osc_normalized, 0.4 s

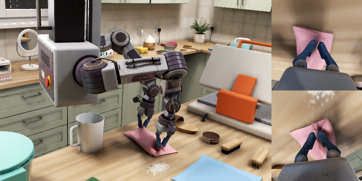R 358 -154 44, -18 1 -98, -98 6 18, 4. L 370 40 45, -17 1 -98, 98 -6 -17, 5. Base. Camera -307 -1177 671, 44 84 -31, 90 -44 6

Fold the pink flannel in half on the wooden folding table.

[0.027, -0.001, -0.046, 0.001, -0.001, 0.007, 1.00, 0.019, 0.002, -0.054, -0.004, 0.005, 0.011, 0.82, 0.000, 0.000, 0.000]
